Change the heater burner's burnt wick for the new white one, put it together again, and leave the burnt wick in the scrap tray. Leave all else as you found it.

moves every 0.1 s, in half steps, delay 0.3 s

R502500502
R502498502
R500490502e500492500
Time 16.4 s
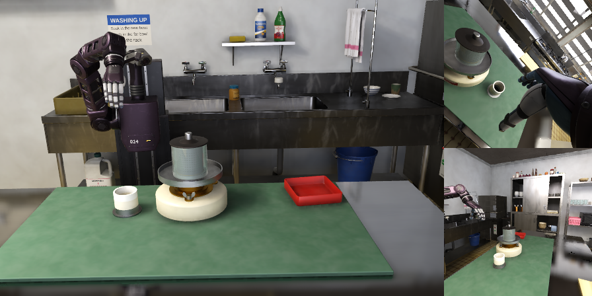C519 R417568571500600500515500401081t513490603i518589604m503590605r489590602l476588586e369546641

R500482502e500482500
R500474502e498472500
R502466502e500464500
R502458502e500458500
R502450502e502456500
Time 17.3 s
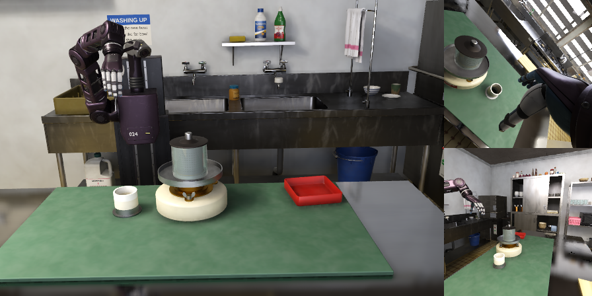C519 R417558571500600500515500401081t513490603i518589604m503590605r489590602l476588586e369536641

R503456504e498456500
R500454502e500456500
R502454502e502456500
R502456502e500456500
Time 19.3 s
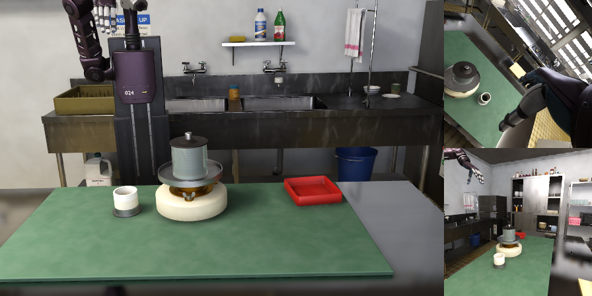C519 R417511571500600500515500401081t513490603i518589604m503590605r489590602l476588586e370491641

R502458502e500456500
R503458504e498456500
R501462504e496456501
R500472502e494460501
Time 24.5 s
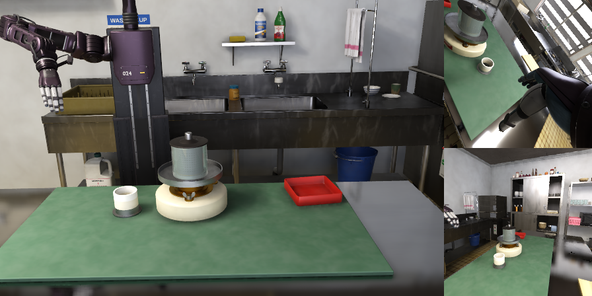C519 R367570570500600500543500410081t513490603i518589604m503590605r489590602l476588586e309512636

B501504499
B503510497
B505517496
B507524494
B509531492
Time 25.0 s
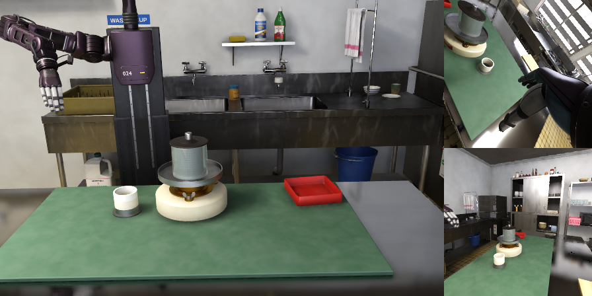C519 R367570570500600500543500410081t513490603i518589604m503590605r489590602l476588586e310512636

B511536491
B513542490
B515547488
B516551487
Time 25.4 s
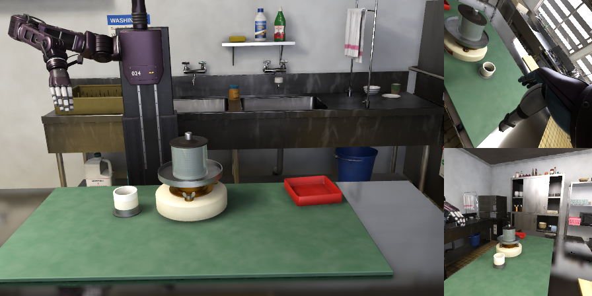C519 R377570569500600500541500409081t513490603i518589604m503590605r489590602l476588586e319512636

B517555486
B518560484
B519563484
B520566483
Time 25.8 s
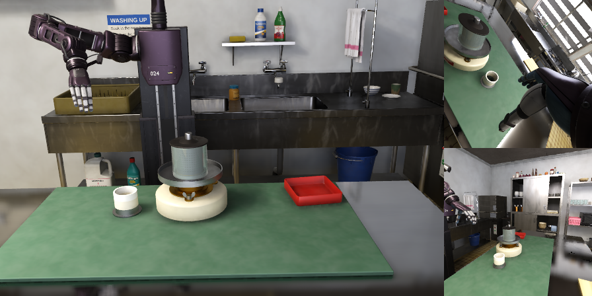C519 R393570566500600500538500408081t513490603i518589604m503590605r489590602l476588586e337512636

B521567483
B521567483
B521568483
B521568482
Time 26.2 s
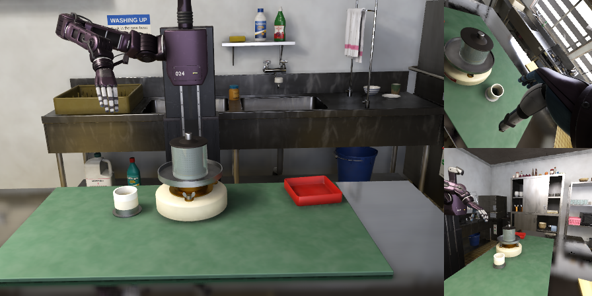C519 R415570563500600500533500406081t513490603i518589604m503590605r489590602l476588586e362512635

B521568482
B520566483
B520564484
B519560485
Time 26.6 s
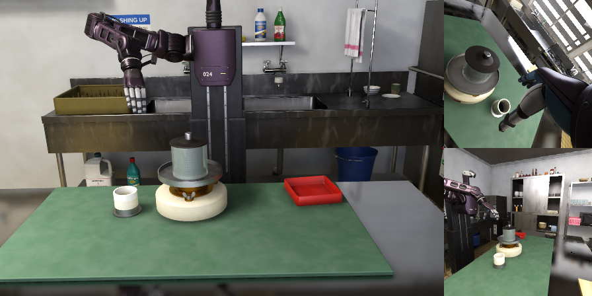C519 R438570557500600500528500404081t513490603i518589604m503590605r489590602l476588586e389512633

B518557485
B516554486
B515549488
B513543489
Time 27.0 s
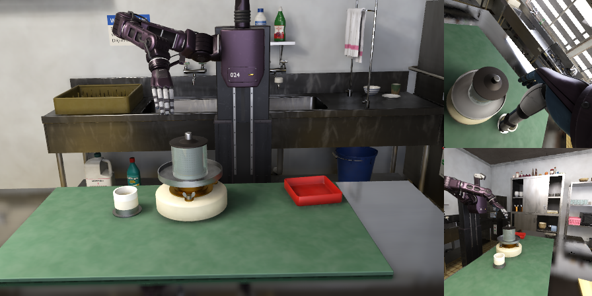C519 R459570551500600500524500403081t513490603i518589604m503590605r489590602l476588586e414512629

B512538490
B510533492
B507525494
B505520495
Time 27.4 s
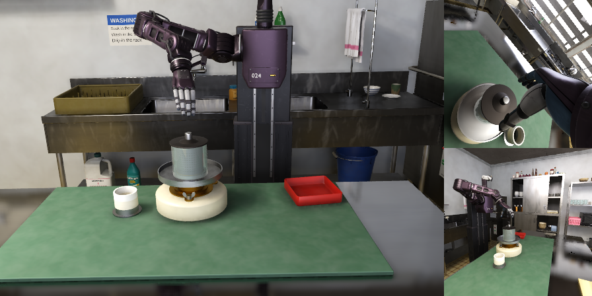C519 R475570546500600500520500402081t513490603i518589604m503590605r489590602l476588586e433512625

B504513496
B502506498
hold
hold
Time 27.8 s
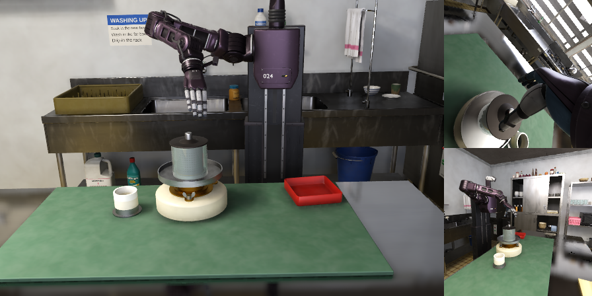C519 R483570543500600500518500402081t513490603i518589604m503590605r489590602l476588586e444512623

hold
hold
hold
hold
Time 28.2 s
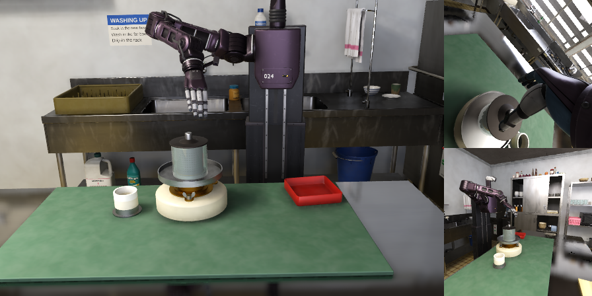C519 R483570543500600500518500402081t513490603i518589604m503590605r489590602l476588586e445512623

hold
R492492500500504500500t500502501i500498501m500498500r500498500l500498501
R482492500500508500500t500512501i500488501m500488500r500488500l500491504e492512510
R465514497500514500500t500511501m500488500r500488500e485534509
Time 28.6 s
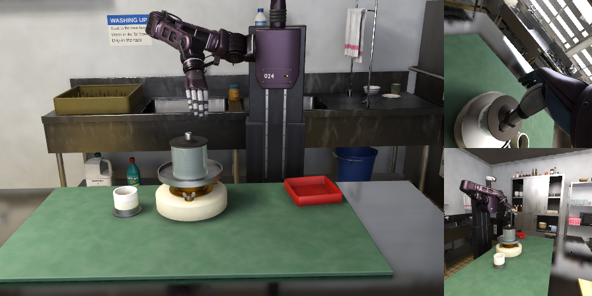C519 R483570543500600500518500402081t513490603i518589604m503590605r489590602l476588586e446512622

R454540495500518500500t500513500i500488500m500488500r500489500e482544512
R462548495498514500500t500511500i500490500m500488500r500488500l501491503e485546507
R482540500498508500500t500512500i500488500m500488500r500488500l501488502e491536504
R496522501t500506500i500490500m500489500r500489500e496518501
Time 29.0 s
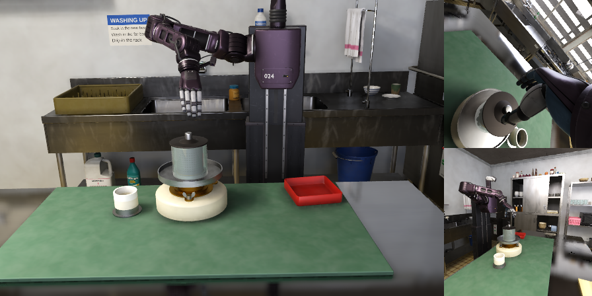C519 R478571542500600500511500401066t513500605i518578606m503579605r490579602l476580589e444515624

Rt500505500i500496500m500495500r500495500e498508500
Rt500503500i500498500m500497500r500497500l500497500
Rt500503500i500499500
Rt500503500i500496500m500498500
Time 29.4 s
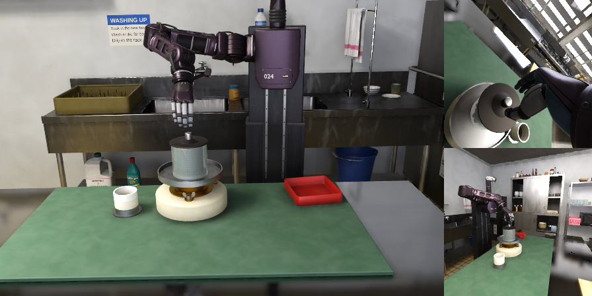C519 R474578542500600500505500400042t513511605i518565606m503566605r490566602l477568592e442522624

R502510502i500499500m500499500
R504528501t500501500
R504542501
R502546502502500502500
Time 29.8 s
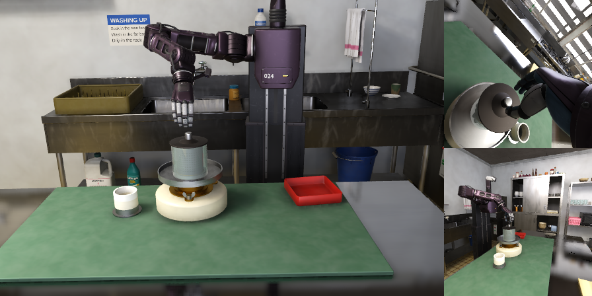C519 R474579542500600500505500400036t513514605i518563606m503563605r490564602l477566592e442522624

R502536502
R502518502500500500500
hold
hold
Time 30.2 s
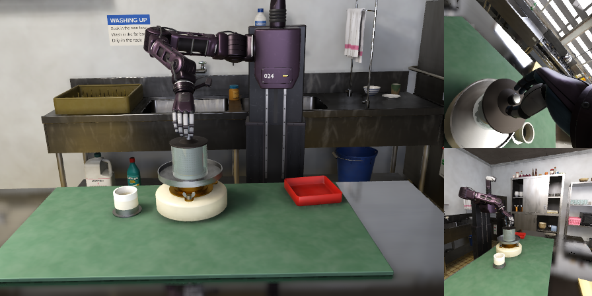C519 R474587542500600501505501400036t513515605i518563606m503563605r490564602l477566592e442525623

Rt500505500i500494500m500495500r500495500l500495500
hold
Rt500505500i500494500m500495500r500495500l500495500
Rt500505500i500494500m500495500r500495500l500495500
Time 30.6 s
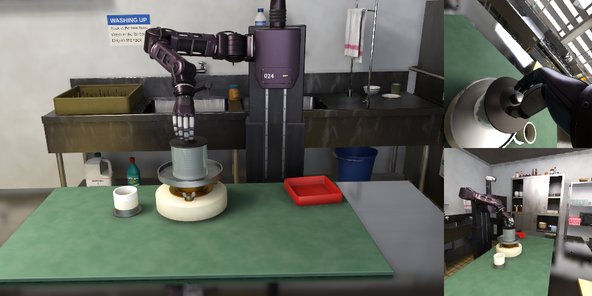C519 R474588542500600500505500400036t513515605i518563606m503563605r490564602l477566592e442526622

Rt500504500i500494500m500495500r500495500l500495500
Rt500505500i500494500m500495500r500495500l500495500
Rt500505500i500494500m500494500r500495500l500495500
Rt500505500i500498500m500500499r500495500l500495500
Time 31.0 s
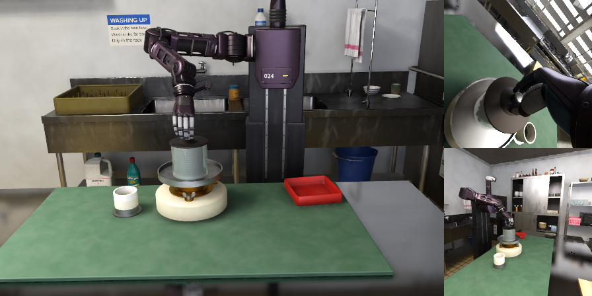C519 R474588542500600500505500400022t513521605i518555606m503557605r490557602l477559592e442526622

Rt500502499i500497499m500498499r500493500l500493500
Rt500507498i500495498m500497499
Rt500510497i500493498m500495499
hold
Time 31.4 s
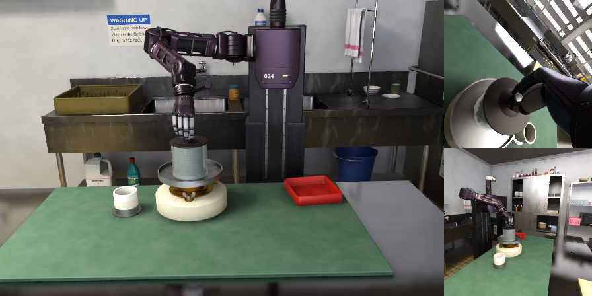C519 R474588542500600500505500400016t513524605i518552606m503554606r490551602l477553592e442526622

Rm500495498r500498500l500498500
Rt501510497i499494498
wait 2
R502480502
R506462499t501508498i499495499
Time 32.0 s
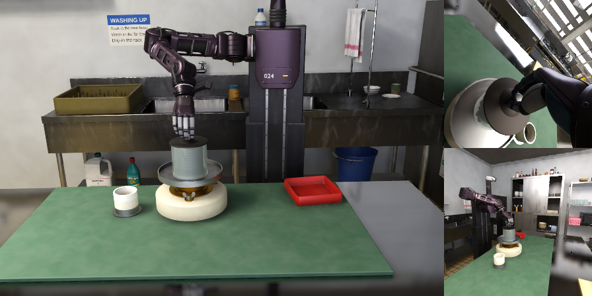C519 R474588542500600500506500400014t513525604i518550606m503554606r490545602l477547592e442526622

R513450495t500506499i500496499m501496499
R526452489500498500500
R548466476500494500500t500508498i500495498
R568486462500492500500t500510497e532478447
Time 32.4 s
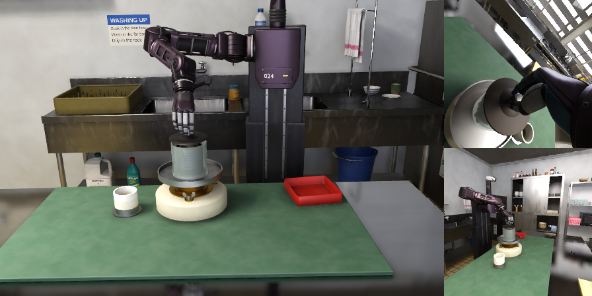C519 R474584541500600500505500400014t513525604i518550606m503554606r490545602l477547592e442525623

R583508455500490502500t501511497i499495498m500496498e544486430
R592520451500490502500e551494425
R594528451498488500500t501510497m500495498e557504424
R596530449498488498500e561510427
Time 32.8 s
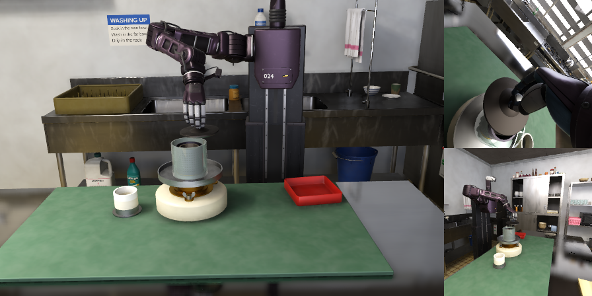C519 R484579536500600501510501400014t513525605i518550605m504554606r490545602l477547592e446521616

R594530451498490500500e566516430
R594528451500490500500e569520436
R594528451498488500500e574522439
R590532452498490500500e577526444
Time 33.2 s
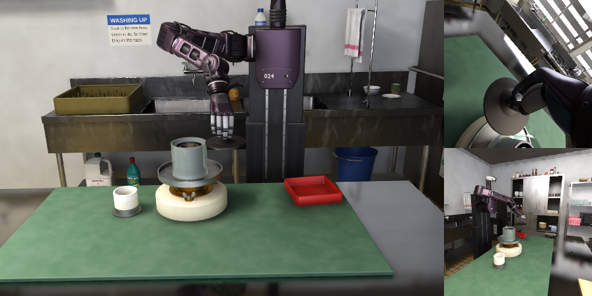C519 R504585525500600501518501402014t513525604i518550605m503554606r490545602l477547592e458521600

R570546464498492500500e565532457
R546564477
R520578490498498498500
R506588499
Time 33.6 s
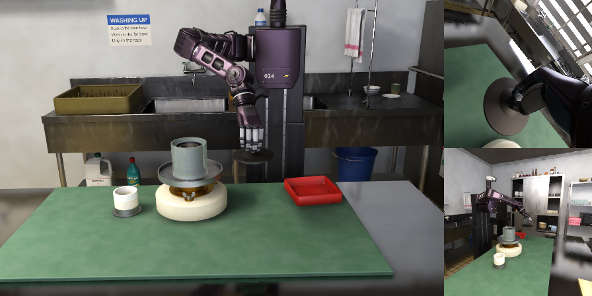C519 R522592514499600501525501403014t513525604i518550605m503554606r490545602l477547592e474525587

R500592502
R500590502
R502590502e527556493
R502588502
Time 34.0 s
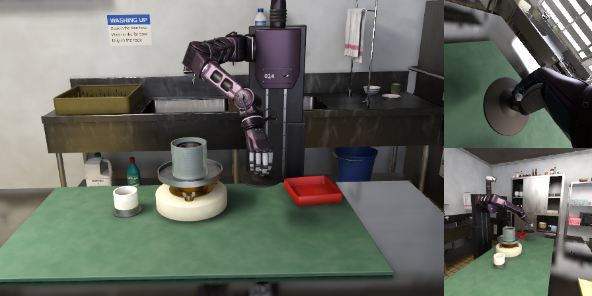C519 R526609512500600500527500404014t513525604i518550605m503554606r490545602l477547592e481536583

R502574502
R500554502
R500528502
R500508502
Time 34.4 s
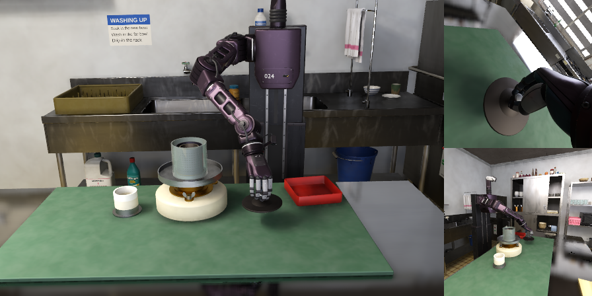C519 R527628512500600500527500404014t513525604i518550605m503554606r490545602l477547592e486548582

hold
hold
R502512502498500502500
R502526502496500503500
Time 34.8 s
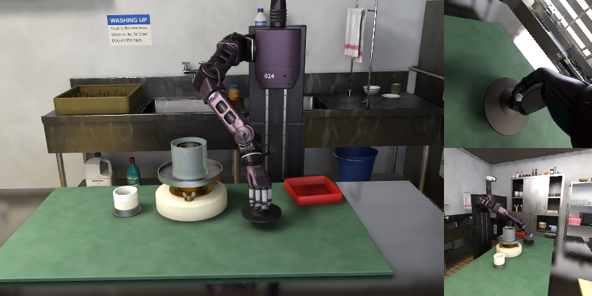C519 R526633512500600500526500404014t513525604i518550605m503554606r490545602l477547592e488554582

R503530504496500503500t499509497
R503524504t500507498i500496499m500496499
R500512502t500502500i500499500m500499500
Rt501499500i500501500m500501500r500501500l500501500
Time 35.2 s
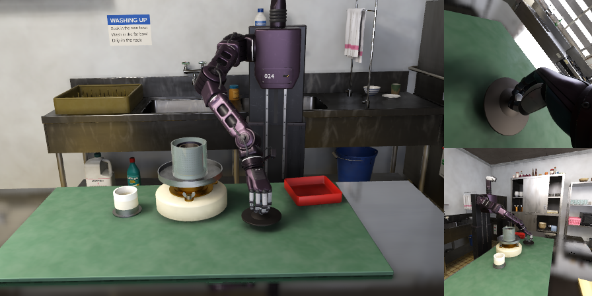C519 R526637512499600499527499404014t513525604i518550605m503554606r490545602l477547592e489556582

Rt500497500i500503500m500503500r500504500l500504500
Rt500495500i500505500m500505500r500506500l500506500
Rt500486499i500517499m500514499r500518500l500517501
Rt500489500i500514500m500511499l500515501
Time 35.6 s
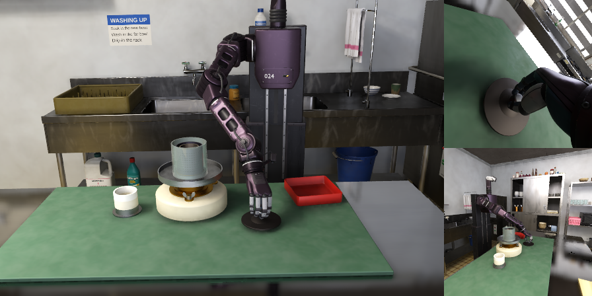C519 R526639512499600498527499404017t513524605i518551606m503555606r490545602l477547592e491559583

Rt500493500m500507499l500511500
Rr500507500l500508499
hold
hold
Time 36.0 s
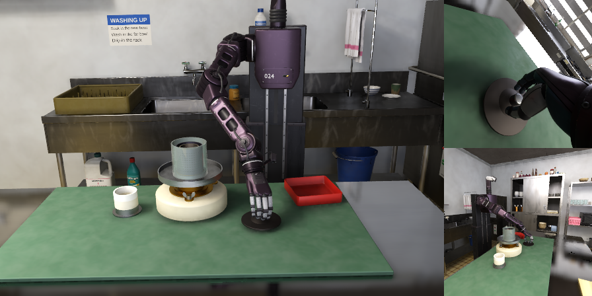C519 R526639512499600498526499404041t513513604i518566605m503566605r490562602l477563593e490559583

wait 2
Rt500499500i500502499
Rt499489501i500514498m500508500r500504500
Rt500474497i500529493m500523497r500516498l500508498
Rt499464489i500533489m500532492r500528494l499519493
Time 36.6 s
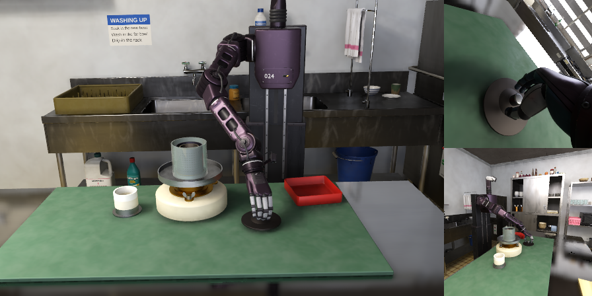C519 R526639512499600498526499404042t513512605i518567606m503567605r489567603l476569592e490559583

Rt498468485i500529487m500535487r500535488l497530484
Rt500480487i500518490l498527482
Rt501491492i500509494m501513492r500515493l500515488
Rr500509495l501506493
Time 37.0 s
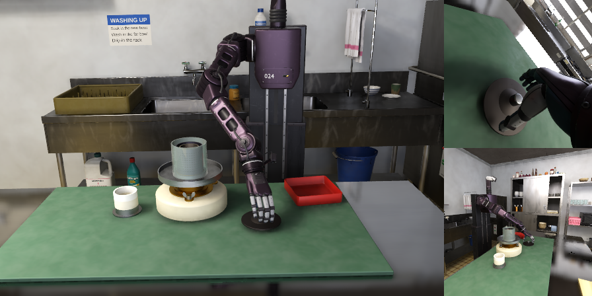C519 R526639512499600498526499404081t512483600i518597598m503592601r489587600l476582588e490559583

Rl500504495
R502486502r500503497
R502464502t500500499
R502440502e478454494
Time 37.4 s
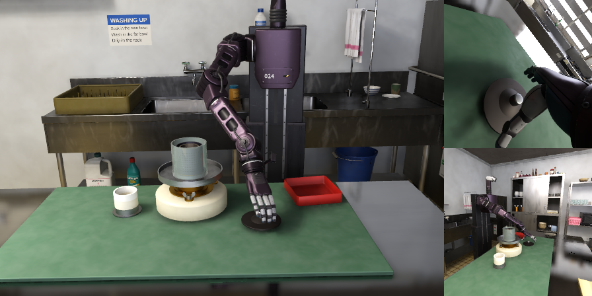C519 R526639512499600498526499404081t513469590i518610590m504610591r489609590l475602573e490559583

R502422502
R502410502
R501406504
R493410507
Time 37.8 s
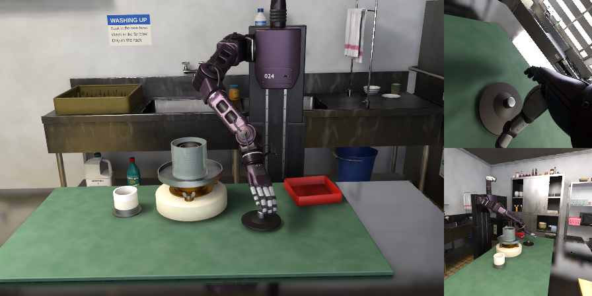C519 R526631512498600498526498404081t513469589i518610590m504611591r489611587l474606569e488554582

R484414513500502500500e465438511
R466420523500504500500
R442434536502506500500
R423446545502508500500
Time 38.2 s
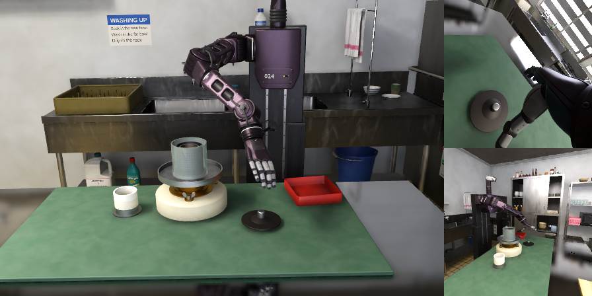C519 R525612513498600498526498404081t513469589i518610590m504611591r489611587l474606569e481541583

R414456551502510500500e425464555
R413462554502512500500e427468563
R411464554502512500500e431476566
R411466554504510499500e434482572
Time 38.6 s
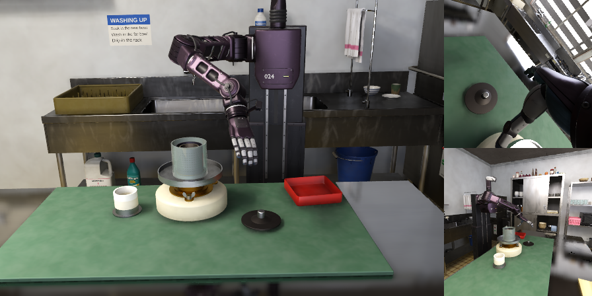C519 R512599520499600498521498402081t513469589i518610590m504611591r489611587l474606569e469531590

R411466554504510499500e440482577
R410466552502512500500
R412466552502512500500
R425478545502510500500
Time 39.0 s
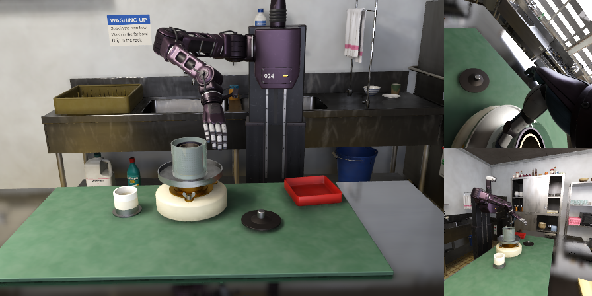C519 R494591531499600499514499401081t513469589i518610590m504611591r489611587l474606569e454525604

R451502532
R473514517
R489510506502502502500
hold
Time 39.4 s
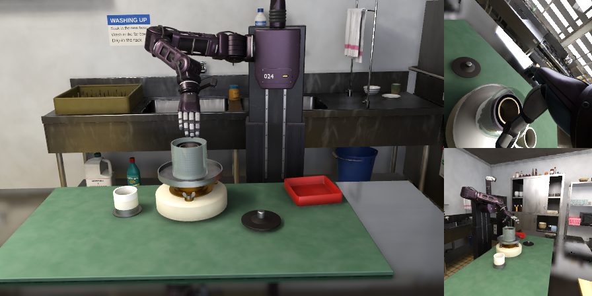C519 R477586541500600500506499400081t513469589i518610590m504611591r489611587l474606569e444524620

hold
hold
R502518502
R502538502
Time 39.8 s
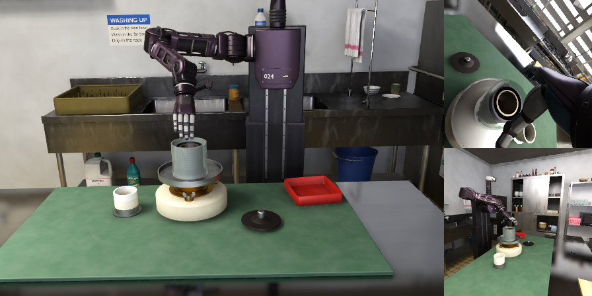C519 R474588542500600501505501400081t513469589i518610590m504611591r489611587l474606569e442526622

R502546502
R502544502
R502526502e501506496
Re500498500
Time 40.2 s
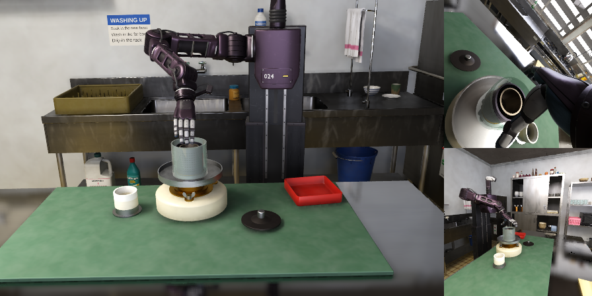C519 R474593542500600501505501400081t513469589i518610590m504611591r489611587l474606569e442527622

hold
R502500502t500503503i500495504m500495504r500495504l501496505
Rt500504505
Ri500495504m500495504l501496505
